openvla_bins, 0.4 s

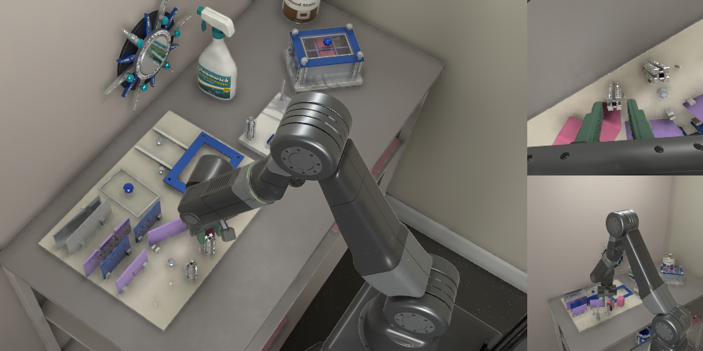R -118 129 1524, -8 55 83, -85 39 -34, 32. Base. Camera 1445, 8 -55 -83

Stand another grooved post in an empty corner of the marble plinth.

127 139 145 128 128 128 73 128 128 128
